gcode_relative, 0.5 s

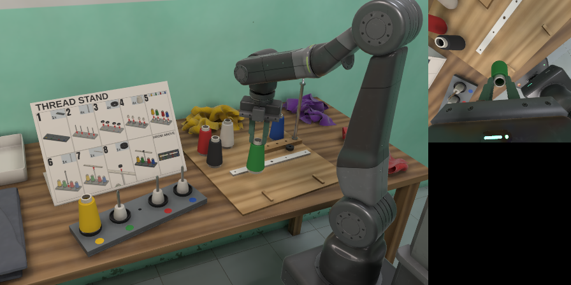R 420 78 186, 0 -1 -100, -64 -77 0, 26. Base. Camera -488 649 777, 78 -37 -50, -41 -91 3

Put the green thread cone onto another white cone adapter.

G91 G1 X0.8 Y114.3 Z23.9 A0.0 B0.0 C0.0 S19.9
